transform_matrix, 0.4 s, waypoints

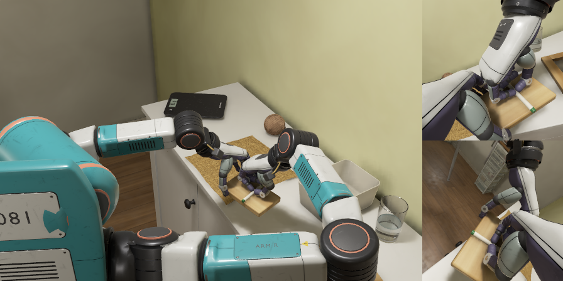R 403 -427 120, 0 0 -100, 75 66 0, 0, tips 18 38 104, 20 54 103, 6 33 76, -8 29 69, -17 31 61. L 440 -392 125, -19 -17 -97, -59 81 -2, 78, tips 15 0 123, 21 -93 122, 4 -93 123, -13 -91 119, -27 -85 106. Camera -577 -269 953, 83 -4 -56, -6 -100 -1
right matrix: -0.664 0.748 0.000 0.403 0.748 0.664 0.003 -0.427 0.002 0.002 -1.000 0.120; gripper: 0.000; thumb: 0.018 0.038 0.104; index: 0.020 0.054 0.103; middle: 0.006 0.033 0.076; ring: -0.008 0.029 0.069; little: -0.017 0.031 0.061
left matrix: -0.784 -0.591 -0.192 0.440 -0.568 0.807 -0.165 -0.392 0.252 -0.021 -0.967 0.125; gripper: 0.078; thumb: 0.015 0.000 0.123; index: 0.021 -0.093 0.122; middle: 0.004 -0.093 0.123; ring: -0.013 -0.091 0.119; little: -0.027 -0.085 0.106

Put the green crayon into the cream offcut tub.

right matrix: -0.664 0.748 0.000 0.397 0.748 0.664 0.003 -0.434 0.002 0.002 -1.000 0.132; gripper: 0.001; thumb: 0.018 0.040 0.103; index: 0.021 0.051 0.101; middle: 0.006 0.033 0.077; ring: -0.008 0.029 0.068; little: -0.016 0.031 0.062
left matrix: -0.783 -0.591 -0.194 0.440 -0.567 0.807 -0.167 -0.392 0.256 -0.021 -0.967 0.126; gripper: 0.063; thumb: 0.016 -0.034 0.119; index: 0.020 -0.067 0.122; middle: 0.004 -0.086 0.123; ring: -0.012 -0.086 0.120; little: -0.027 -0.084 0.106
